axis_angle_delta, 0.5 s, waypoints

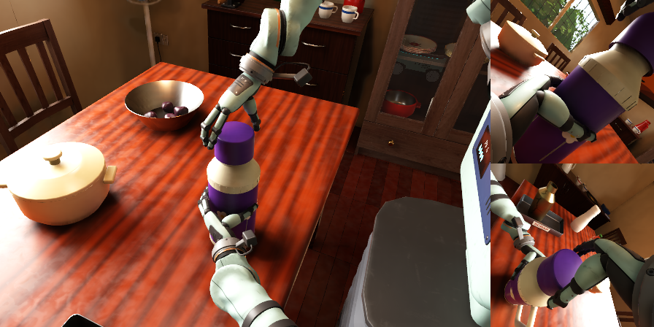R 452 -115 285, 1 0 -100, 53 85 1, 81, tips 13 -15 101, 18 93 102, 3 93 104. L 446 -106 129, -5 -100 3, -100 5 0, 81, tips 13 11 102, 18 -98 99, 3 -99 101. Base. Camera 227 407 674, 28 -73 -63, -92 -38 4

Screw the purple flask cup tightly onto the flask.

right position: -0.2 0.0 0.0; rotation: -0.02 0.02 1.00 33.0; thumb: 0.0 0.0 0.0; index: 0.0 0.0 0.0; middle: 0.0 -0.1 0.0
left position: 0.0 0.0 0.0; rotation: 0.69 0.67 0.27 0.1; thumb: 0.1 -4.5 -0.1; index: -0.1 2.3 0.6; middle: 0.0 2.0 0.3
base: 0.0 0.0 0.0
